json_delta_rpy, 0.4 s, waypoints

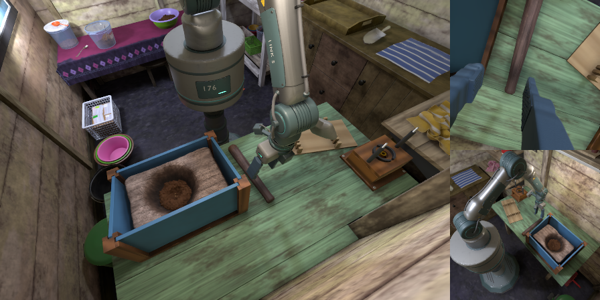R 566 102 934, -13 -4 -99, -29 96 0, 60. Base. Camera 862 -79 1504, -56 8 -83, 22 97 -6

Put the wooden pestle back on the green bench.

{"done": true}
